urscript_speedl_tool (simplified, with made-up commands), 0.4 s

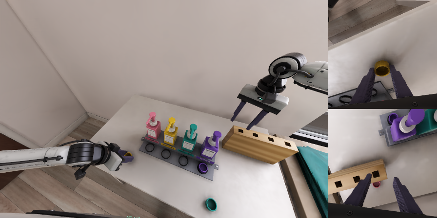R 349 390 307, 0 100 0, -70 0 72, 56. L -185 564 226, 25 91 34, -80 0 60, 39. Base. Camera 588, 0 71 71, 100 0 0

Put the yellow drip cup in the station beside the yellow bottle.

right: speedl(in_tool([0.000, 0.000, 0.000, 0.00, 0.00, 0.00]), a=5)
right: rq_move(143)
left: speedl(in_tool([-0.078, -0.075, -0.051, -0.05, 0.00, -0.11]), a=5)
left: rq_move(186)
set_base([0.000, 0.000, 0.000])
